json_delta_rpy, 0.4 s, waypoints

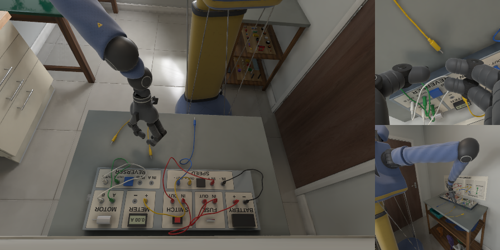R 606 -518 106, 34 -5 -94, 63 75 19, 20, tips 0 -22 158, 15 20 160, -15 21 160. Base. Camera 961 -482 793, -49 17 -86, 21 97 8

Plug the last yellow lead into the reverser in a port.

{"arm": {"position": {"x": -5.7, "y": 6.2, "z": -78.5}, "rotation": {"roll": -4.0, "pitch": -0.2, "yaw": 7.9}, "grip": 0.14, "thumb": {"thumb_x": 0.0, "thumb_y": -0.8, "thumb_z": -0.7}, "index": {"index_x": 0.0, "index_y": 0.2, "index_z": 0.1}, "middle": {"middle_x": 0.0, "middle_y": 0.2, "middle_z": 0.1}}, "base": {"forward": 0.0, "left": 0.1, "turn_left": 0.0}}
